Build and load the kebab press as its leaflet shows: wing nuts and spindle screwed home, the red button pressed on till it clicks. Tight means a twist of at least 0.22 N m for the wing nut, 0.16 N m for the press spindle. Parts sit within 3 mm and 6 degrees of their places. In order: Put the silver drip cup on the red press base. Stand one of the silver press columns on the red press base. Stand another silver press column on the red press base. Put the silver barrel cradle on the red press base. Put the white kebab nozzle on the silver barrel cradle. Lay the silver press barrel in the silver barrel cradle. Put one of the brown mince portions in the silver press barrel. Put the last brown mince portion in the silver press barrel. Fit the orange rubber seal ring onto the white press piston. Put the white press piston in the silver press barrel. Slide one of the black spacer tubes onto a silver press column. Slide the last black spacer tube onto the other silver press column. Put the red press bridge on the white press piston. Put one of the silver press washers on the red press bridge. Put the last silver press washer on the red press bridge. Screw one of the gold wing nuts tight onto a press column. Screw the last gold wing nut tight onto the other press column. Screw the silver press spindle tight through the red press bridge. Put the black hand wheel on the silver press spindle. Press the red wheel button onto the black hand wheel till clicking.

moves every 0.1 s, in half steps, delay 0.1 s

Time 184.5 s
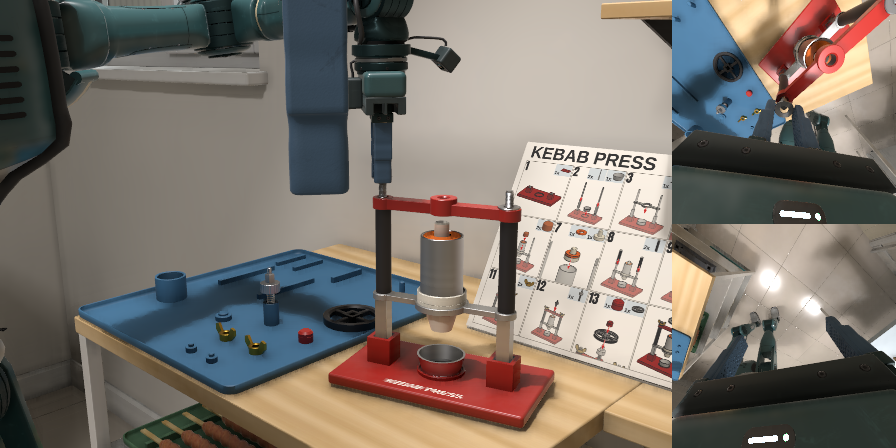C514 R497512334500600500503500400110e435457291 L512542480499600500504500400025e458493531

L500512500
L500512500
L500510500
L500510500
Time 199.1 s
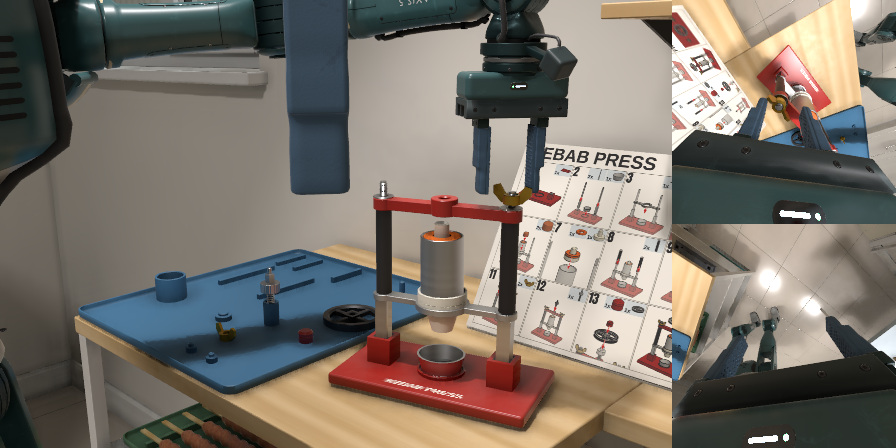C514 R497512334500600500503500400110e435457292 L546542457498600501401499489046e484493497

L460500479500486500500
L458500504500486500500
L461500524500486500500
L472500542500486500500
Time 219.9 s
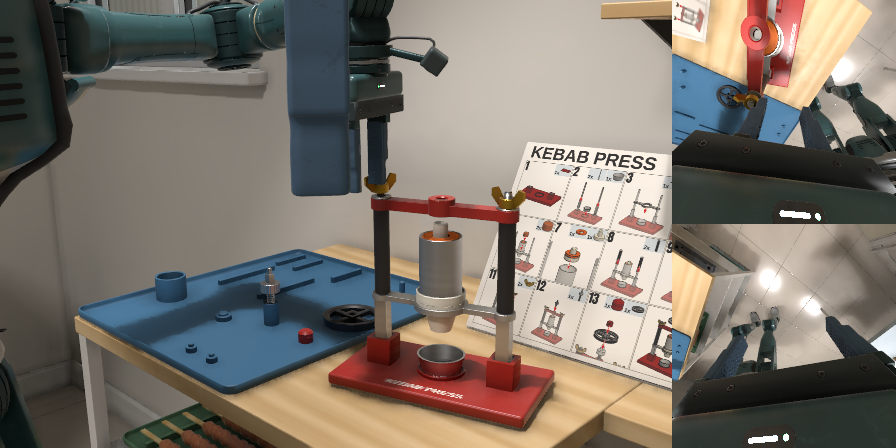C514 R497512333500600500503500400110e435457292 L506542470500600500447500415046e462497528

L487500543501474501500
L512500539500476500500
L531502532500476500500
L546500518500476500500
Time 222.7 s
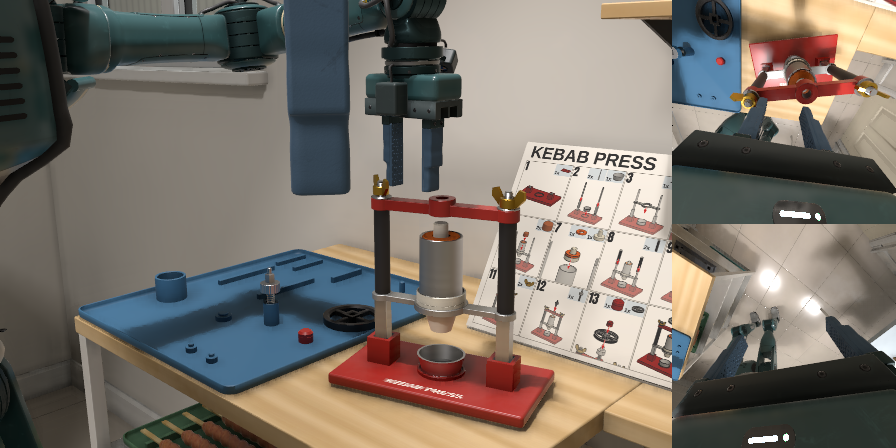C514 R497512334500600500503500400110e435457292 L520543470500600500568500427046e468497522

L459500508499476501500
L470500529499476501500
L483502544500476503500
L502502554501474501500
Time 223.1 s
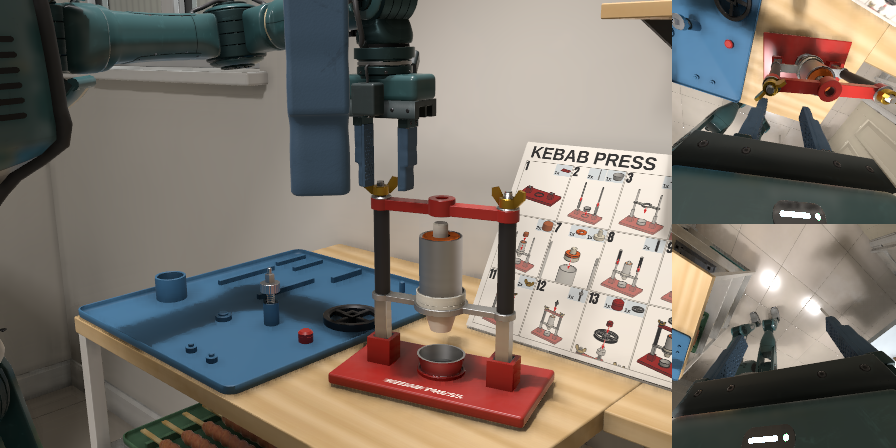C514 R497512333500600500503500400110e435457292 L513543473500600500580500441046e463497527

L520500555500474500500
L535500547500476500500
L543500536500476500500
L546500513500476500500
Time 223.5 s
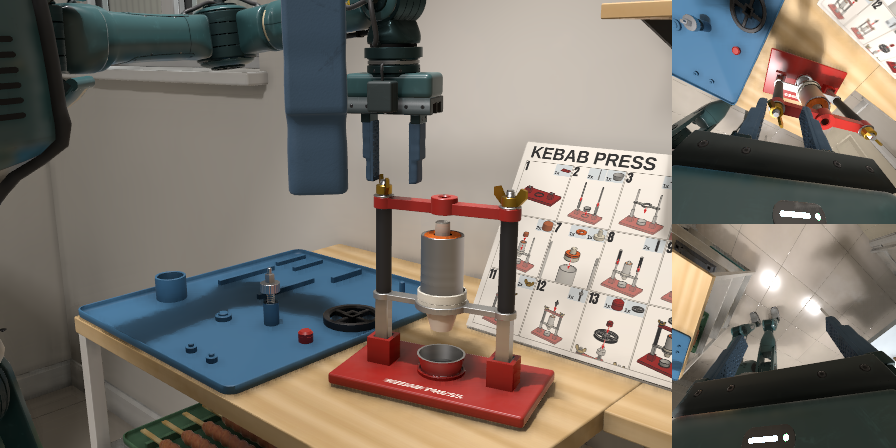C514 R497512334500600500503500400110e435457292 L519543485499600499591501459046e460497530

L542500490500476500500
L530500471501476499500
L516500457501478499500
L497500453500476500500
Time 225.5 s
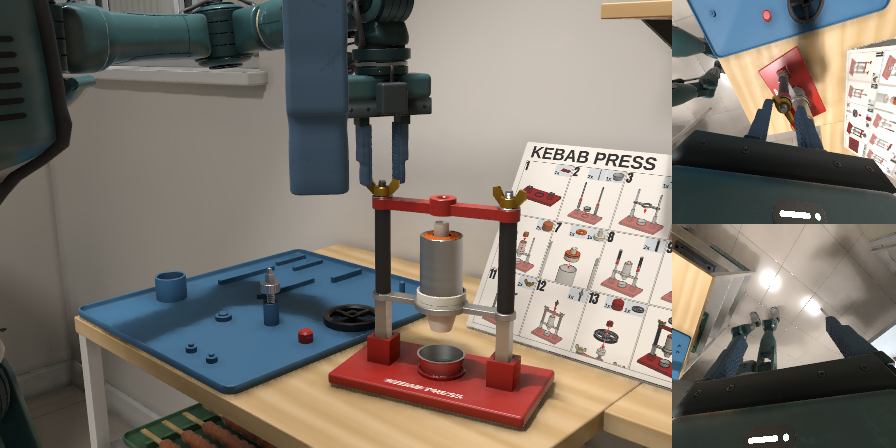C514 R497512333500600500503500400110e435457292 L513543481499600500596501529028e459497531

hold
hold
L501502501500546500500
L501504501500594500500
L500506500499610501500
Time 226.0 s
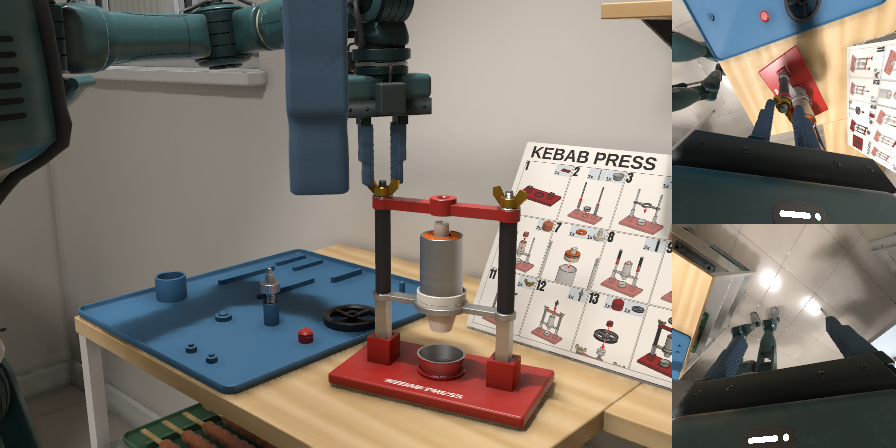C514 R497512333500600500503500400110e435457292 L513543481499600500599501516026e459497531

L500506500499606501500
L500504500500580500500
L500502500501550499500
L500500500500538500500
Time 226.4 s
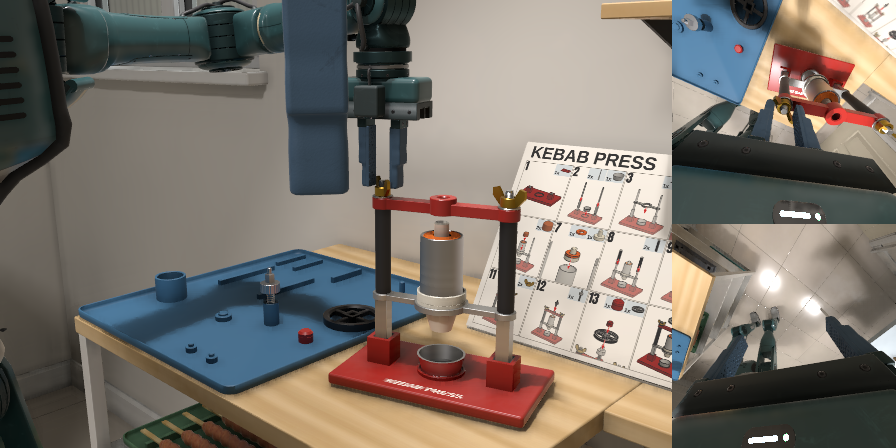C514 R497512333500600500503500400110e435457292 L513544481499600499584501445027e459498531

L500500500500534500500
L500500500500534500500
L500500500500536500500
L500500500500536500500
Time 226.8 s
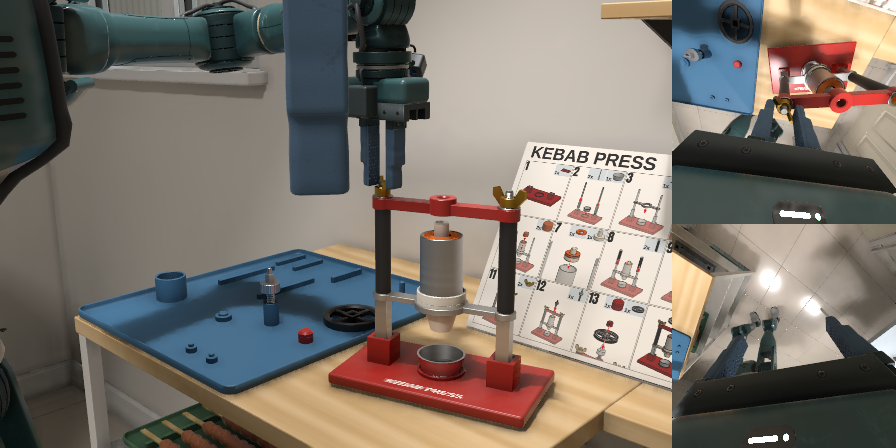C514 R497512333500600500503500400110e435457292 L513544481499600500563501423027e459498531

L500500500500534500500
L500500500500526500500
L500500500500516500500
L500500500500512500500
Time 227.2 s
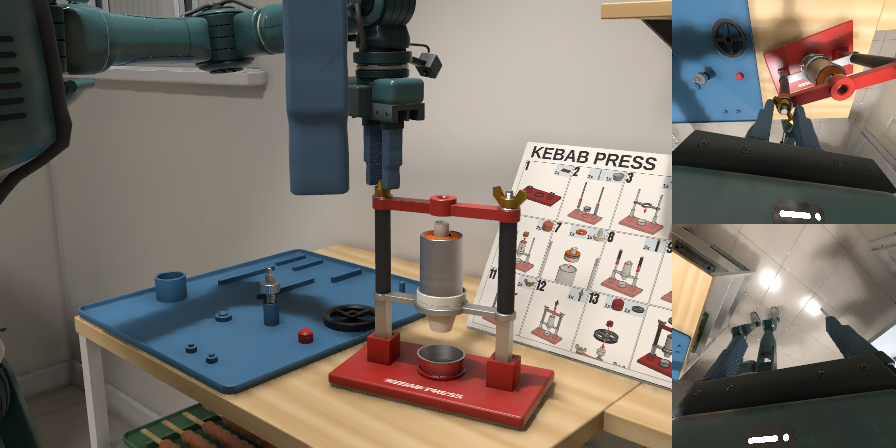C514 R497512334500600500503500400110e435457292 L513544481499600500547501412027e459498531

L500500500500514500500
L500500500500500500500
hold
hold
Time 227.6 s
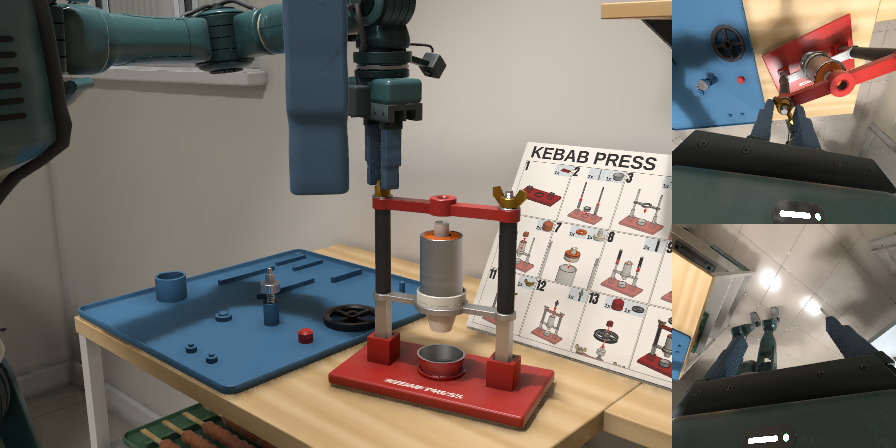C514 R497512334500600500503500400110e435457292 L513544481499600500544501410027e459498531

hold
hold
L500500500500500500509
hold
hold
L500500500500502500500
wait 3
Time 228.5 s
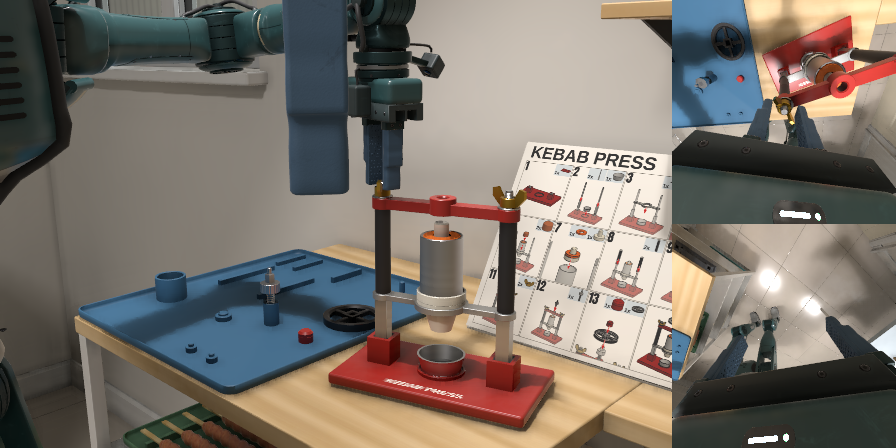C514 R497512334500600500503500400110e435457292 L513544481499600500544501410036e459498531

hold
L500486500
L500472500
L497462503
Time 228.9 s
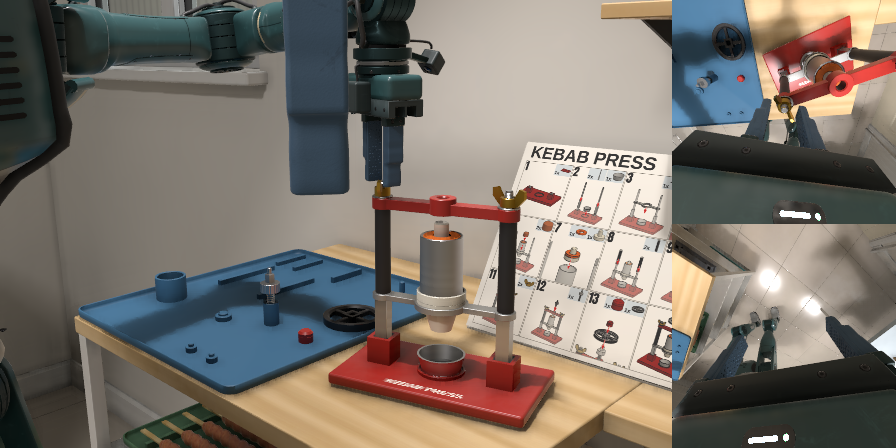C514 R497512334500600500503500400110e435457292 L513542481499600500543500410036e459498531

L493460507500498500500
L484478517500494500500
L471502531500490500508
L455528548500486500500
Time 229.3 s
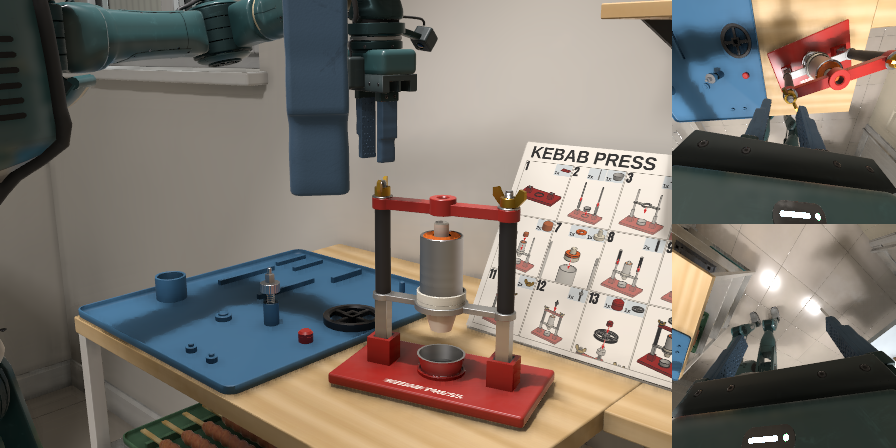C514 R497512333500600500503500400110e435457292 L510536483499600500546500411036e458496532

L441544563500482500500
L430552571500480500500
L427554574500480500500
L427556574500480500500
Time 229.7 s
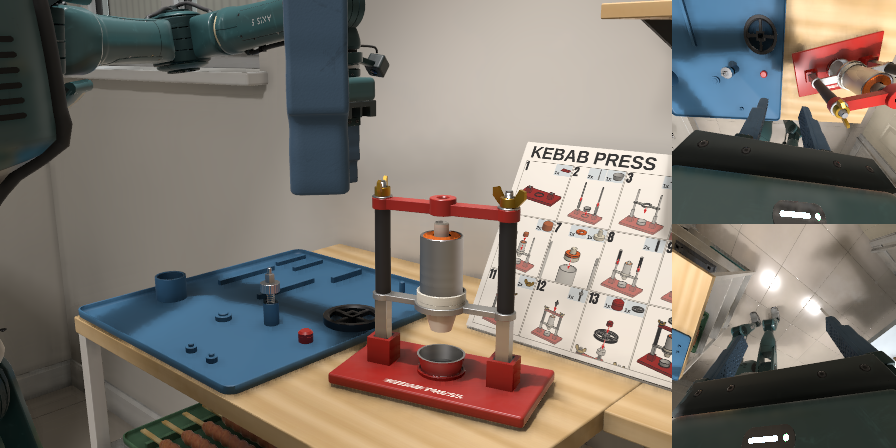C514 R497512334500600500503500400110e435457292 L495547499499600500559500419044e435499543

L427556574500478500500
L429556573500478500500
L430560571500480500500
L442568561500484503500
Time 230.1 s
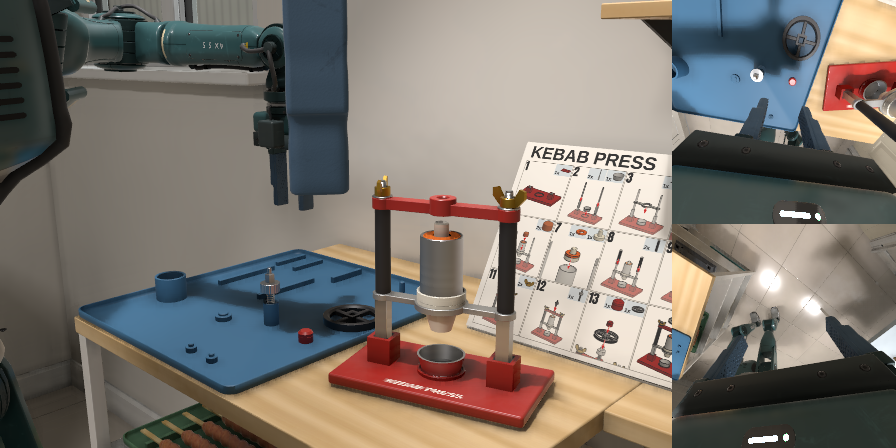C514 R497512334500600500503500400110e435457292 L481558513500600499570500429044e417498547

L456574547500488503500
L473568529500492500500
L485556516
L493542507500498500500
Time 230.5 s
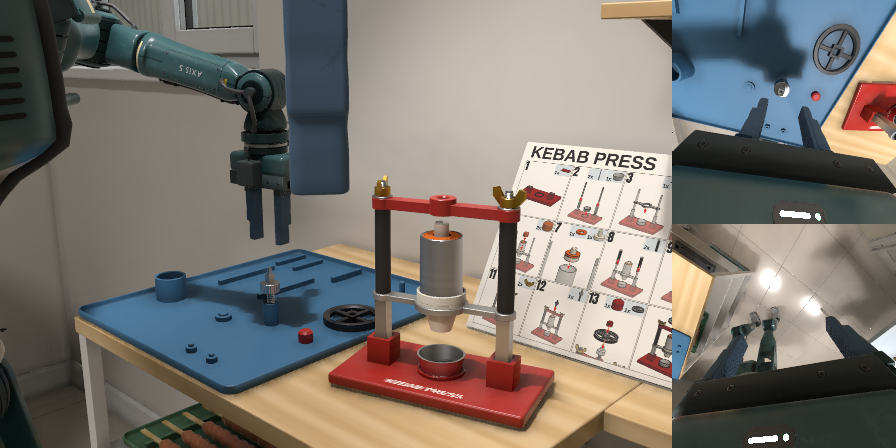C514 R497512334500600500503500400110e435457292 L472573522499600499576500435044e406495547

L499528501
L500518500
L500510500
L501506499
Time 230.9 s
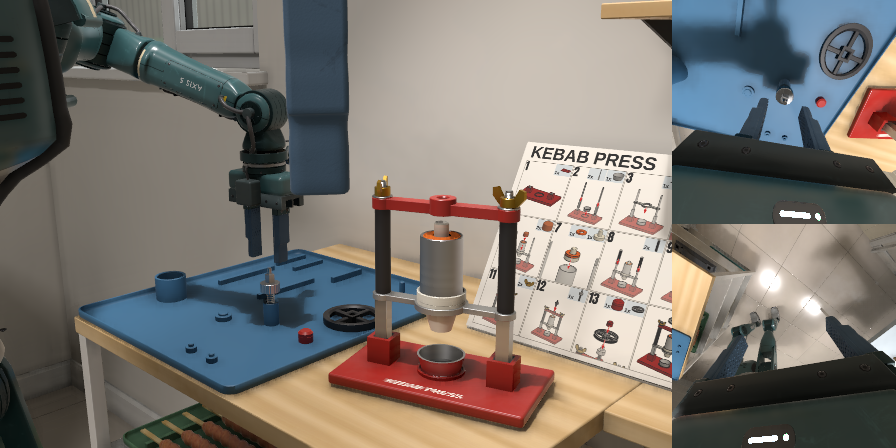C514 R497512334500600500503500400110e435457292 L471579523499600499576500435044e407496547

L501504499
L500502500
hold
hold
L501516501
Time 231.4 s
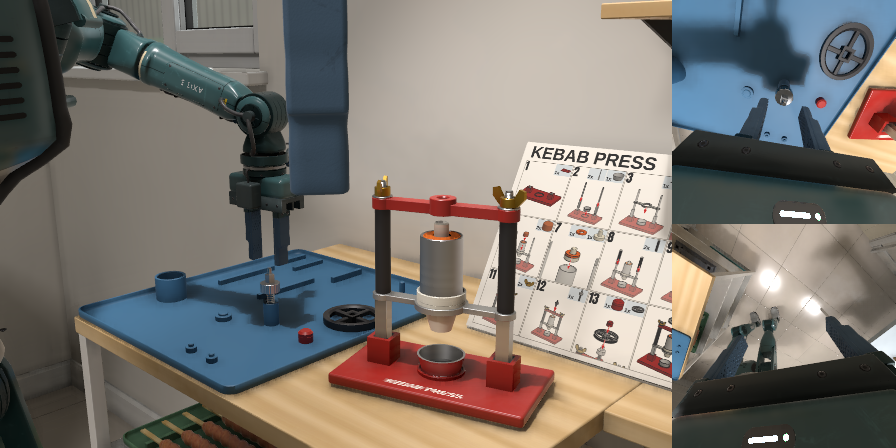C514 R497512334500600500503500400110e435457292 L472580523499600499576500435044e408496547

L501532501501500499500
L500544503
L500546500
L500538500
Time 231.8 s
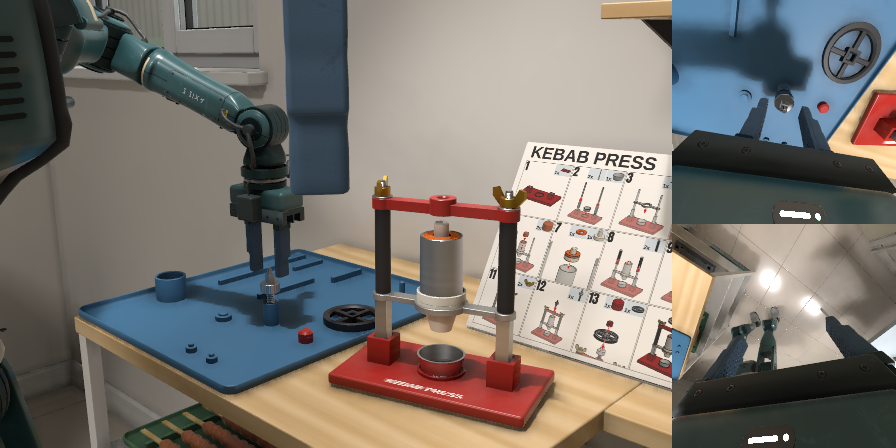C514 R497512334500600500503500400110e435457292 L472587523499600500576500435044e411498547

L500524500
L500512500
hold
L500500500
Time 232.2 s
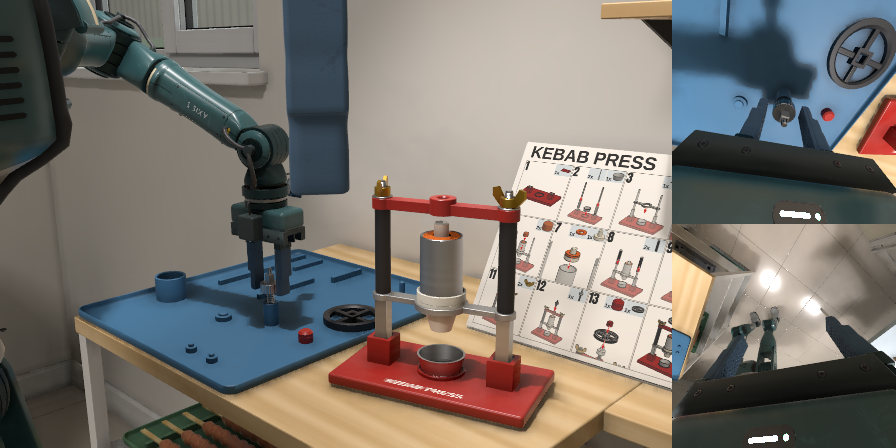C514 R497512334500600500503500400110e435457292 L472592523500600500576500435044e412499547

L500498500500500500475
hold
L500500500
hold
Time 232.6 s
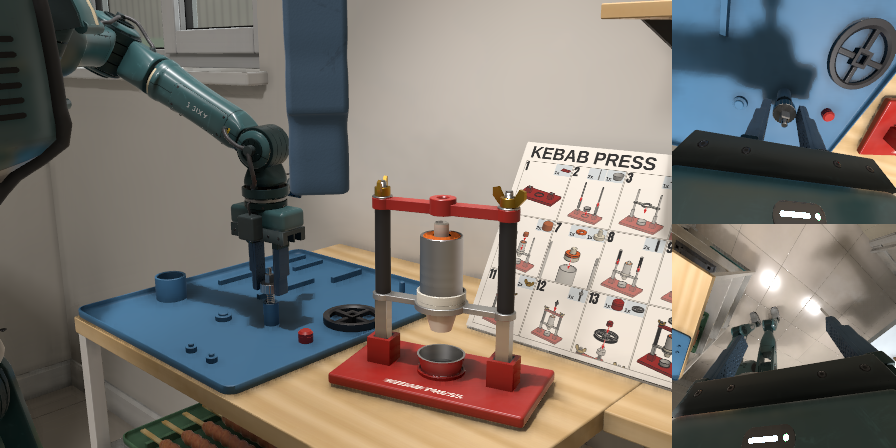C514 R497512334500600500503500400110e435457292 L472591523500600500576500435031e412499547

hold
hold
L500486500
L500468500
L500438500
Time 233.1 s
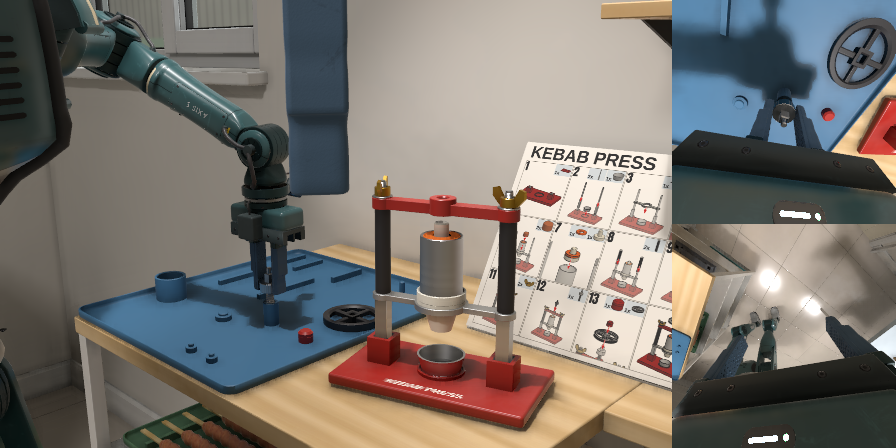C514 R497512334500600500503500400110e435457292 L472590523499600500576500435029e411498547

L501412499
L507392496501498501500
L512384490e486496500
L523386478500496500500e509504503
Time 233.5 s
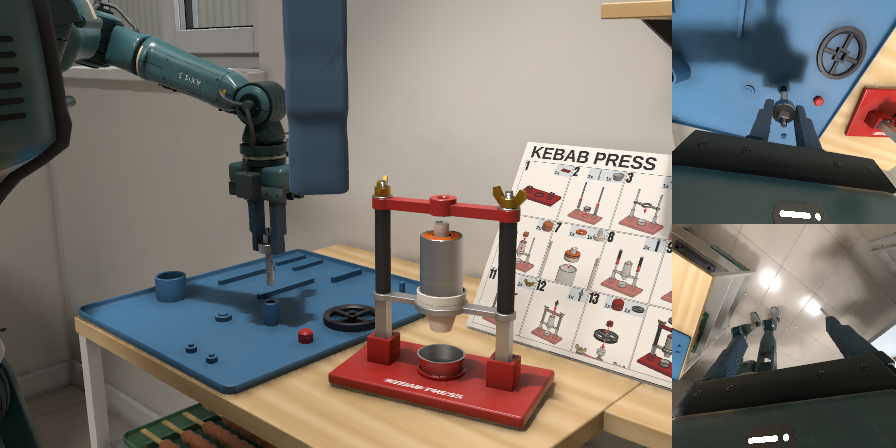C514 R497512334500600500503500400110e435457292 L473570522499600500577501436029e405495547

L536392468500494500500e534508502
L551402455499494501500
L562412446499492501500
L570422437500490500500
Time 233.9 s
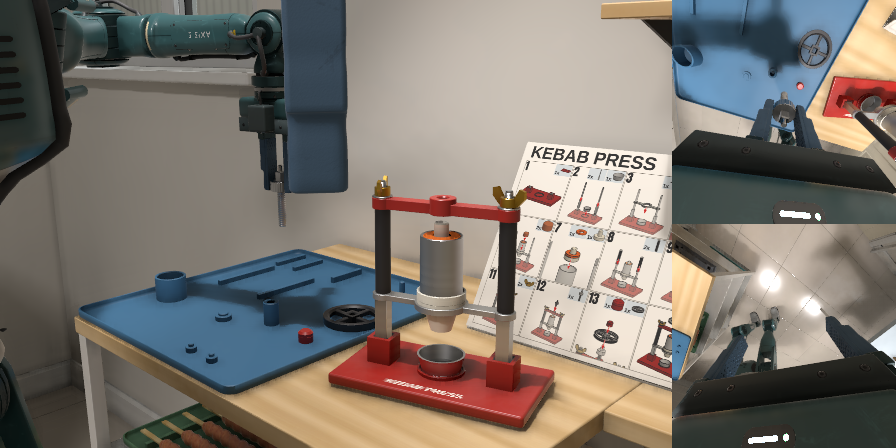C514 R497512334500600500503500400110e435457292 L482547514499600500579501439029e418497547

Re500500500 L574432433500490500500e613496480
L577438430500490500500
L577440430500490500500
L577440430499490499500
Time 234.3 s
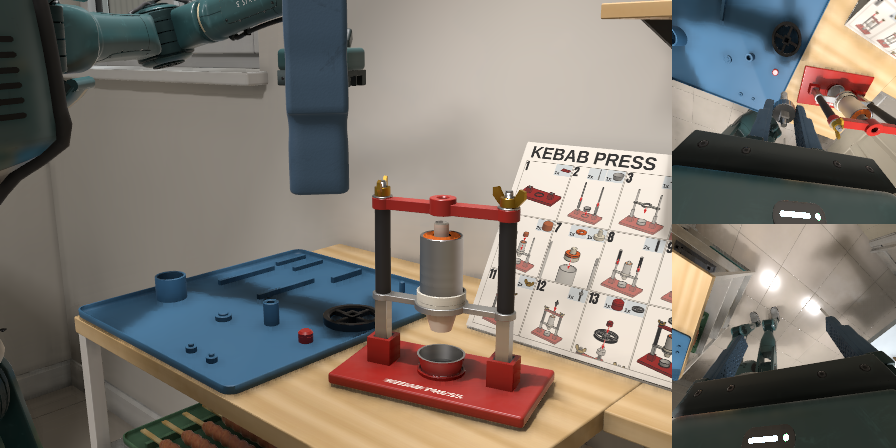C514 R497512334500600500503500400110e435456292 L496534502499600500583501445029e437496543

L577440430500490497500e592456446
L577442430501490499500e580438441
L576442431500490500500e570428434
L572460436499490499500e562448435
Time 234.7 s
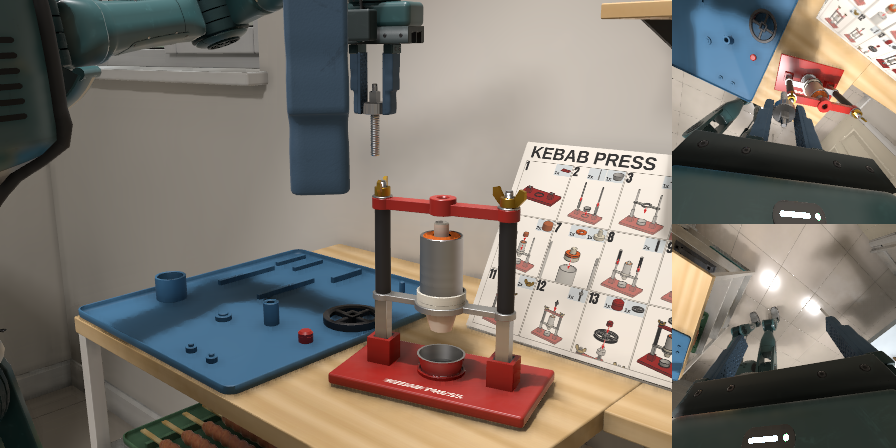C514 R497512334500600500503500400110e435456292 L513521486499600500587501451029e458487531

L565480443500490497500e556476438
L551512455e542496452
L537538466500496500500
L525552479499496499500
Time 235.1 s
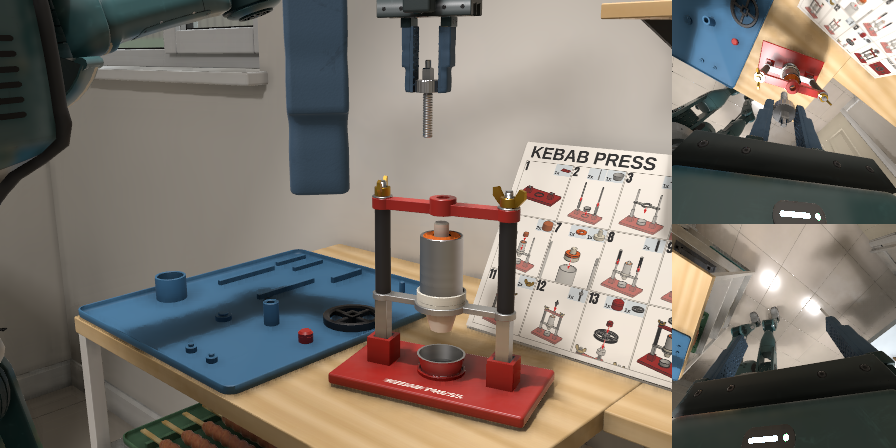C514 R497512333500600500503500400110e435456292 L527516474499600501590501457029e470480517

L514556488
L506546497
L501530501
L500518500
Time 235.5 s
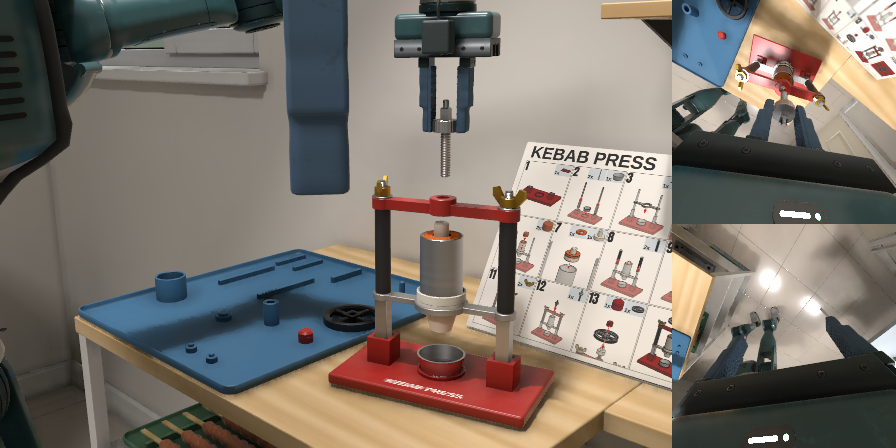C514 R497512334500600500503500400110e435456292 L531528471499600500591500459029e473485516

L499512499
L500506500
L500504500
hold
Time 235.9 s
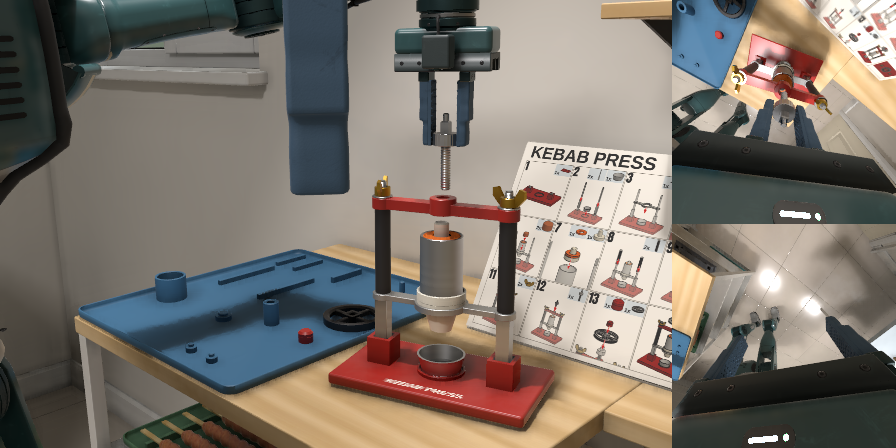C514 R497512334500600500503500400110e435456292 L531530471500600500591500459029e473486516

hold
L500500500
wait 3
L499502501
L497506500501500501500
L496508499
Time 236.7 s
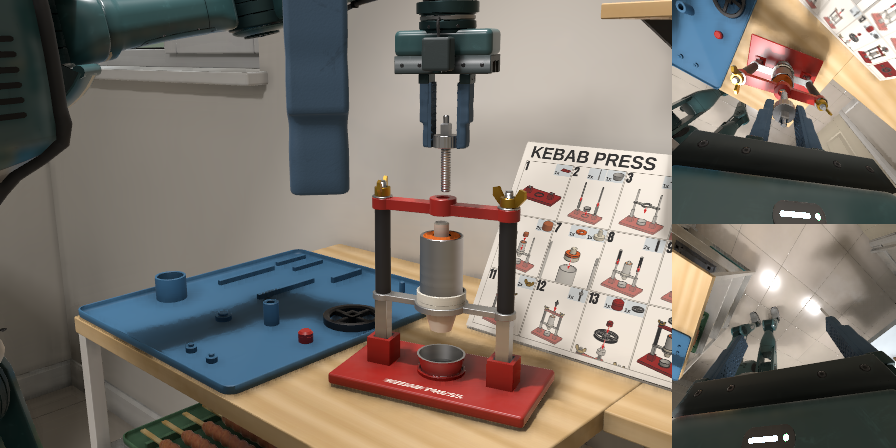C514 R497512333500600500503500400110e435456292 L531531471500600500591500459029e473486516

L496510499
L499510501
L499510501
L500510500
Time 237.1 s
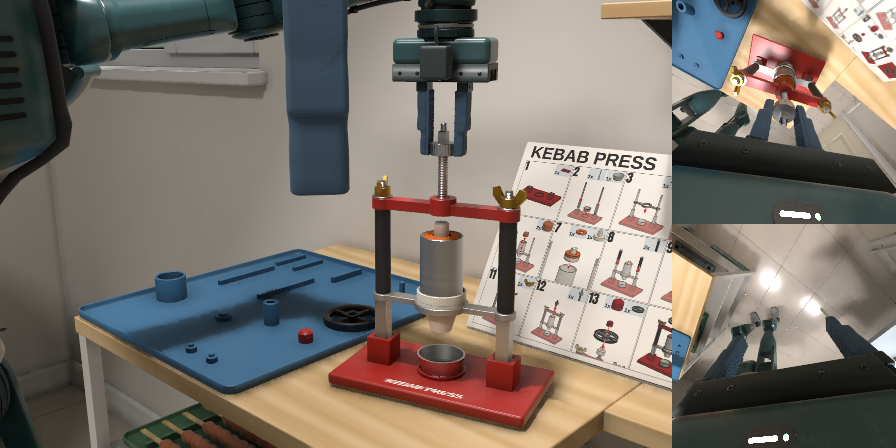C514 R497512334500600500503500400110e435456292 L530534471499600501591501459029e473487516

L500510500
L500510500
L500510500
L500510500
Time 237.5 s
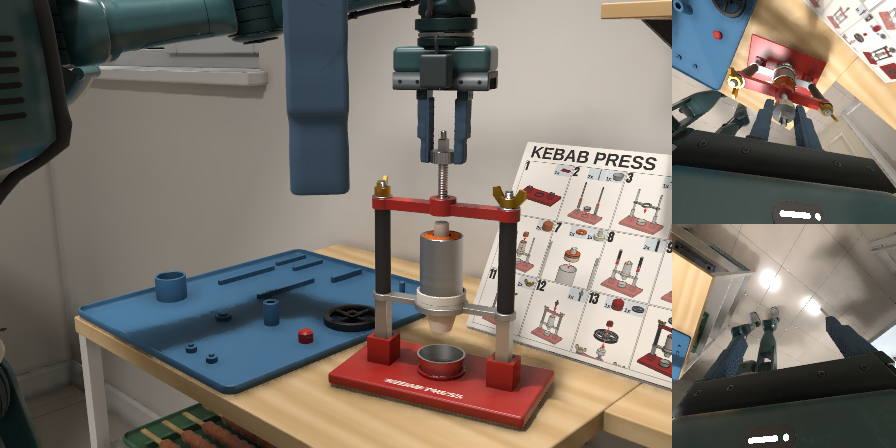C514 R497512334500600500503500400110e435456292 L530536471499600501591501459029e473488516

L500506500
L500500500
hold
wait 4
L500500500499546501500
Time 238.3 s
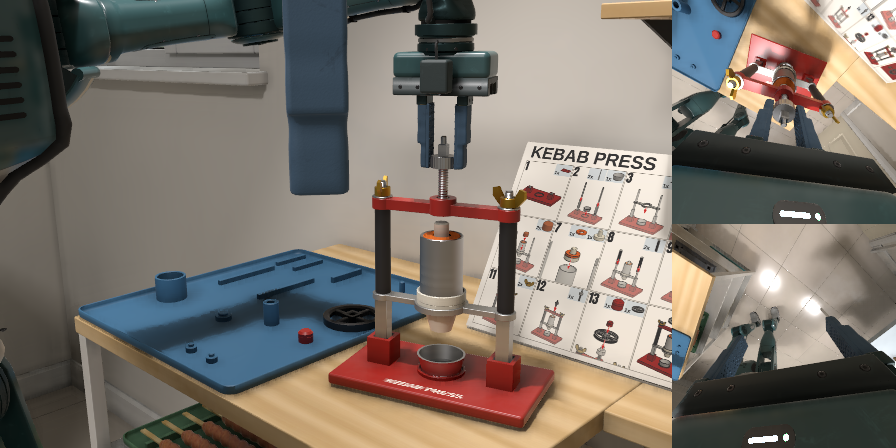C514 R497512334500600500503500400110e435456292 L530537471499600501591501459029e473489516

L500500500499592501500
L499500499499608501500
L499500499499610501500
L500500500499610501500
